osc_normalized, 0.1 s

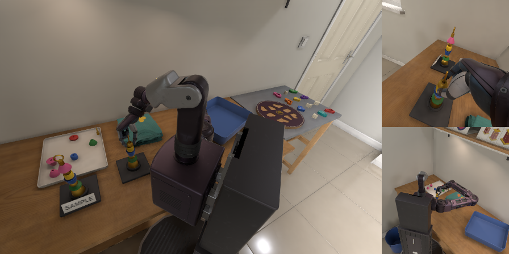R 324 -67 154, -37 27 -89, 58 81 0, 11, tips 11 23 104, 13 55 106, 6 37 57, -8 35 51, -18 34 46. Base. Camera -62 280 656, 28 -72 -63, -90 -43 10

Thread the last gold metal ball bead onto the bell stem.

[0.000, 0.000, 0.000, 0.000, 0.000, 0.000, 1.00, -0.003, -0.006, 0.000, 0.001, 0.008, 0.001, 0.000, 0.000, 0.000, 0.000, 0.000, 0.000, 0.000, 0.000, 0.000, 0.000, 0.000, 0.000]
